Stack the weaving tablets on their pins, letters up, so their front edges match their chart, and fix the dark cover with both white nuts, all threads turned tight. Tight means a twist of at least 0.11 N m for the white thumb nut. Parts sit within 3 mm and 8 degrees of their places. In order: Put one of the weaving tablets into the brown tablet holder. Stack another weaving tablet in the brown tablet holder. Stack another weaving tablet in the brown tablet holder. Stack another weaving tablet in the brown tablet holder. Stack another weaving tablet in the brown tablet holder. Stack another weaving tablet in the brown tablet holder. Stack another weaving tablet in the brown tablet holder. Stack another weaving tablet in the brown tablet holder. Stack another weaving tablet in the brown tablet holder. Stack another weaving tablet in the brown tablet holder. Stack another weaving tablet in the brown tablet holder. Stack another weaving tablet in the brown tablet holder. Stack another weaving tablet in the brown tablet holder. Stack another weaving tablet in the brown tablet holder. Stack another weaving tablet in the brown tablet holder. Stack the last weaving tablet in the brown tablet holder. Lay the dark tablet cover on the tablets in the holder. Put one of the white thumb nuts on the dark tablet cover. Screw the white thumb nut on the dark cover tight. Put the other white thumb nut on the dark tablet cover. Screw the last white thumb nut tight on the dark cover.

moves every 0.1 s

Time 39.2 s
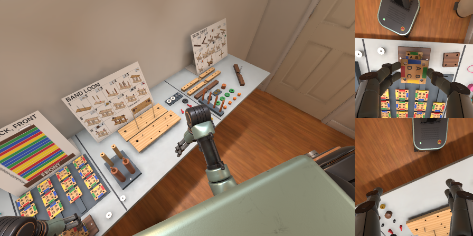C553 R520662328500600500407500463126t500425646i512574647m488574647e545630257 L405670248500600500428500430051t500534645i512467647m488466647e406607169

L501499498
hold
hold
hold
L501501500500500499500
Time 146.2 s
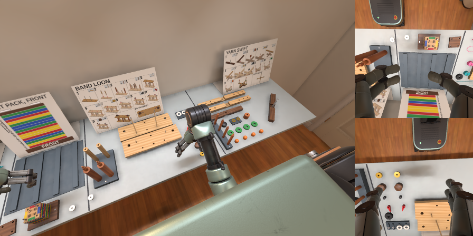C553 R520662328500600500407500463126t500425646i512574647m488574647e546630257 L367638279502600507405504468052t500535632i512466633m488466633e383601200

L455510469492510503500
L456509468495511501500
L455509467498510501500
L455510467499508501500
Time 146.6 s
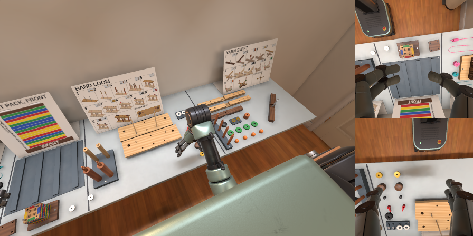C553 R520662327500600500407500463126t500425646i512574647m488574647e546630257 L348643266500600500402500481052t500535632i512466633m488466633e377588192

L457513469
L458518470500499500500
L464529474500494500500
L472539480500490501500
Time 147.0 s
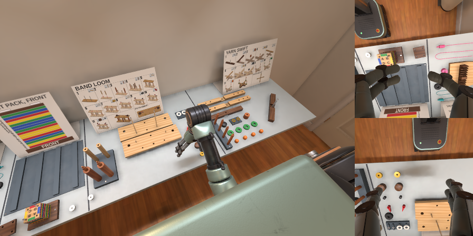C553 R520662328500600500407500463126t500425646i512574647m488574647e546630257 L332653255501600500402501479052t500535632i512466633m488466633e375582189

L484548488500488501500
L493552493500487501500
L499553498500488501500
L502552500500489501500
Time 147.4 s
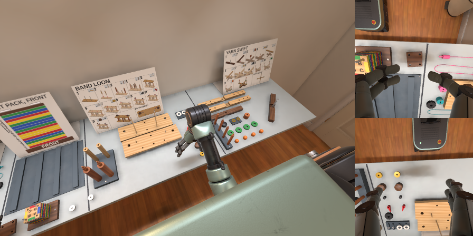C553 R520662328500600500407500463126t500425646i512574647m488574647e546630257 L328674252500600500407500462052t500535632i512466633m488466633e381596195

L503541501500491501500
L502529500500493501500
L501514499500496501500
hold
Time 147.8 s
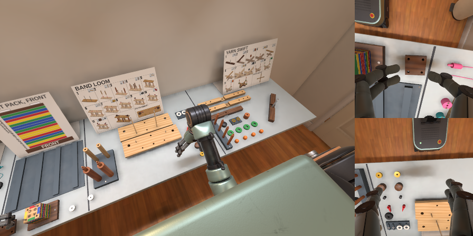C553 R520662327500600500407500463126t500425646i512574647m488574647e546630257 L328685252500600500411500454052t500535632i512466633m488466633e385603202

hold
hold
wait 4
L501498499
hold
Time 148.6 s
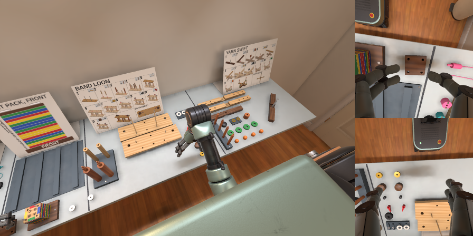C553 R520662328500600500407500463126t500425646i512574647m488574647e546630257 L328685252500600500411500454052t500535632i512466633m488466633e385603202

hold
hold
L500505500
L499512500
L499517499
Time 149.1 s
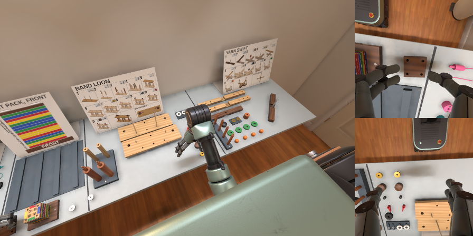C553 R520662328500600500407500463126t500425646i512574647m488574647e546630257 L328688252500600500411500454052t500535632i512466633m488466633e386604204

L499517499
L500516499
L500512500
L501506499
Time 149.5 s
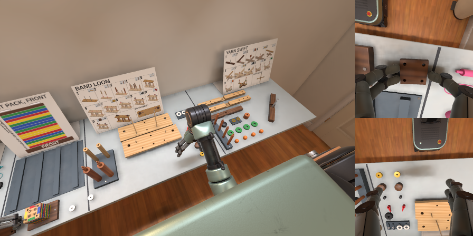C553 R520662328500600500407500463126t500425646i512574647m488574647e546630257 L327695252500600500411500454052t500535632i512466633m488466633e387606209

L501501499
hold
Lt500496497i500504497m500504497
Lt500495497i500505497
Lm500504498
